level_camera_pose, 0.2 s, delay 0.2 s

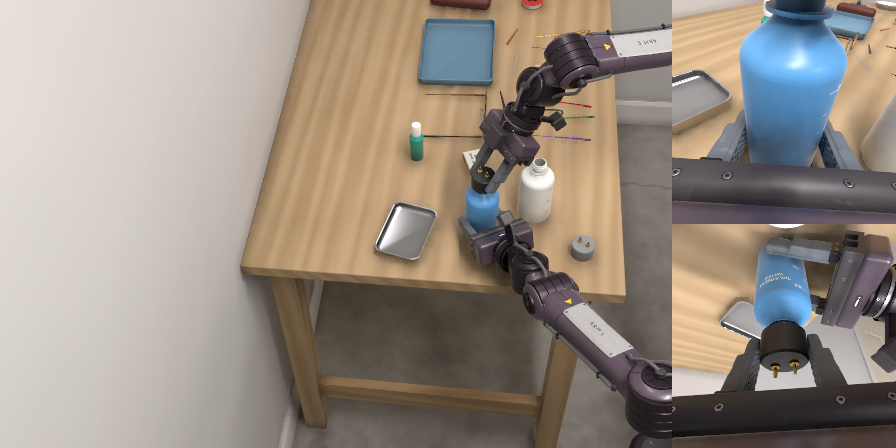R 172 1292 1129, -45 87 -22, 43 0 -90, 44. L 168 1414 1131, -33 31 89, 94 0 34, 62. Camera 1450, -7 78 62, 100 8 0
R543823532455587478543500410044 L542854533467531589594500534062

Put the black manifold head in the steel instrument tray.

R543822533455587478543500410034 L542854533467531589594500535052
